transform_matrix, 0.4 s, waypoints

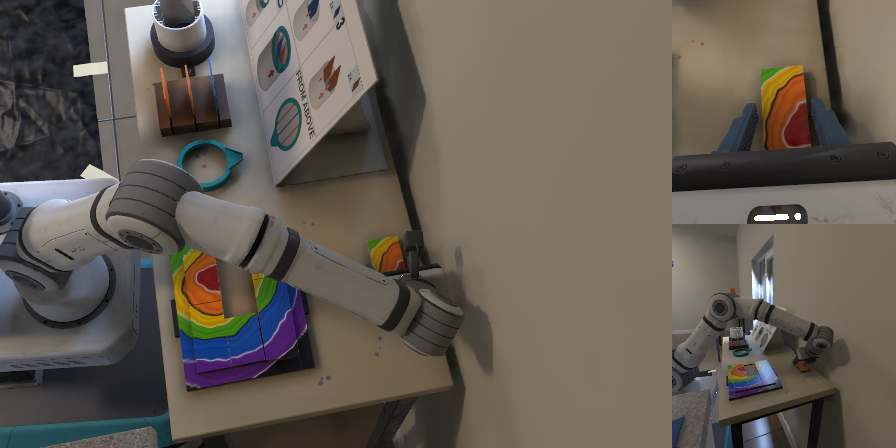R 611 -86 28, -7 65 -76, 99 12 1, 56. Camera 446 -528 1138, 7 42 -90, 100 -8 4
matrix: -0.096 0.993 -0.073 0.611 0.750 0.121 0.650 -0.086 0.654 0.007 -0.756 0.028; gripper: 0.056

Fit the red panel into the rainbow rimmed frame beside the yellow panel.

matrix: -0.090 0.994 -0.068 0.612 0.751 0.112 0.650 -0.086 0.654 0.007 -0.757 0.027; gripper: 0.038
